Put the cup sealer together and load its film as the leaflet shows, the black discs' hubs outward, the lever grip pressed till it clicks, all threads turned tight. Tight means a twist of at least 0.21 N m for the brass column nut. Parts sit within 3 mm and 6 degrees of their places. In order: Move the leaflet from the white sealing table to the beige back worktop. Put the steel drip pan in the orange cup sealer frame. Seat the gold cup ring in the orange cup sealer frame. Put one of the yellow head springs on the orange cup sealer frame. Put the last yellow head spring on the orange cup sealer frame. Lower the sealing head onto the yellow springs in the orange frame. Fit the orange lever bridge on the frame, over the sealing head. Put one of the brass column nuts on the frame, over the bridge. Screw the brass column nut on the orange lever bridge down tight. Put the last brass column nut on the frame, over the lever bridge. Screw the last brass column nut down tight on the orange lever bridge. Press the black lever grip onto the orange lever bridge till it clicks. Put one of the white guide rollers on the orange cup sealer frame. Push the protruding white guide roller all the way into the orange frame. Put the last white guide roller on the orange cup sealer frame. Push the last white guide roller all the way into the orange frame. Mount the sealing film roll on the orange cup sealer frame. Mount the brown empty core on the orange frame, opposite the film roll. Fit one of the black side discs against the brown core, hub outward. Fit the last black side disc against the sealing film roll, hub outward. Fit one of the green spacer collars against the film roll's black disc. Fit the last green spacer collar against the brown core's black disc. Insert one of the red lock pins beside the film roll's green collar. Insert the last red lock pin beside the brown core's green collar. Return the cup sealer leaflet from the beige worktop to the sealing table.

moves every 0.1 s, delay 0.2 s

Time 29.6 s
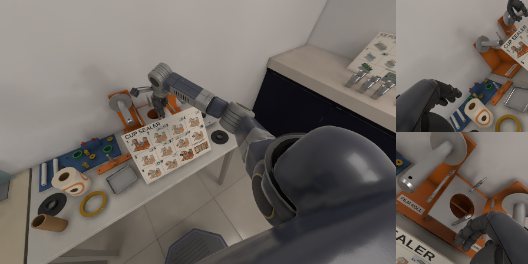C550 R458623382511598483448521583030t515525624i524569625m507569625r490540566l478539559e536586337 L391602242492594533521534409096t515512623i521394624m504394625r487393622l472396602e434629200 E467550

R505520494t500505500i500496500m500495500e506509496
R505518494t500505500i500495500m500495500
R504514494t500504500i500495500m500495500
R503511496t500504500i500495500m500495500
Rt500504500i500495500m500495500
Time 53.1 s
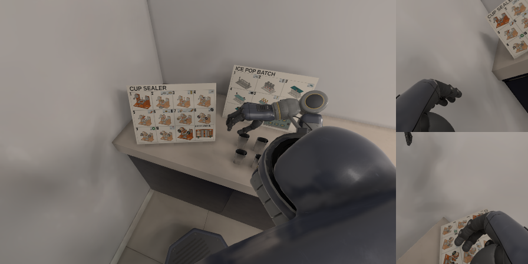C550 R538602338453588506413453511030t514525624i523570625m506569626r490540566l478539560e581619279 L391602242492594533521534409096t515512623i521394624m504394625r487393622l472396602e433628200 E467550

hold
hold
R500500499
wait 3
B496502502
B489505506
B480509510
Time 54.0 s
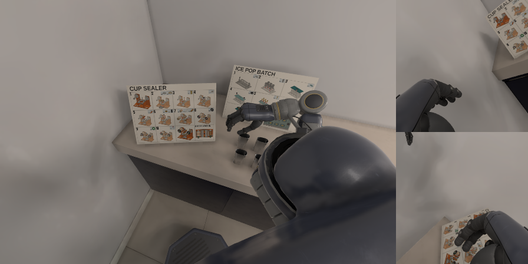C550 R537602338453588506412453511030t514525624i523570625m506569626r490540566l478539560e581619279 L391602242492594533521534408096t515512623i521394624m504394625r487393622l472396602e433628199 E467550

B470512515
B462516519
B455519523
B449521526
B444522528
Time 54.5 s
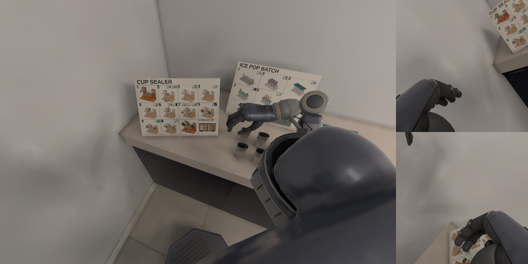C551 R538602337453588506412453511030t514525624i523570625m506569626r490540566l478539560e581619276 L391601241492594533521534408096t515512623i521394624m504394625r487393622l472396602e434628195 E467550

B441524530
B439525531
B438525532
B439524531
B441524530
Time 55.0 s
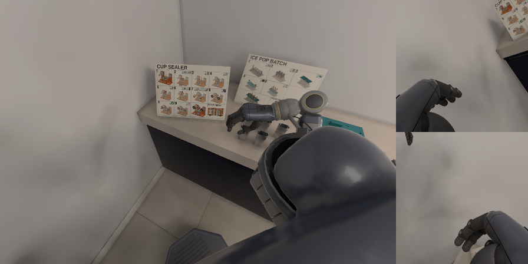C550 R538602338453588506412453511030t514525624i523570625m506569626r490540566l478539560e582619277 L391601242492594533521534409096t515512623i521394624m504394625r487393622l472396602e434628195 E467550

B445523528
B451520525
B457517522
B464515518
B473512514
